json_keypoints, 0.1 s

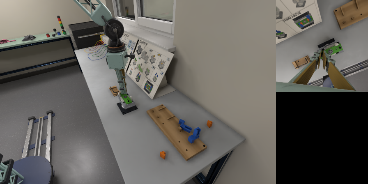R 885 -125 100, 0 1 -100, -54 -84 0, 7. Base. Camera 695 -781 557, 32 75 -58, 89 -45 -8
{"arm": {"points": [885.5, -125.5, 220.0, 892.5, -113.1, 100.0, 877.7, -136.3, 99.9]}, "base": [0.0, 0.0, 0.000]}

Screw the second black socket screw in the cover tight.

{"arm": {"points": [885.7, -125.3, 219.0, 890.7, -116.0, 99.0, 880.0, -132.9, 98.9]}}
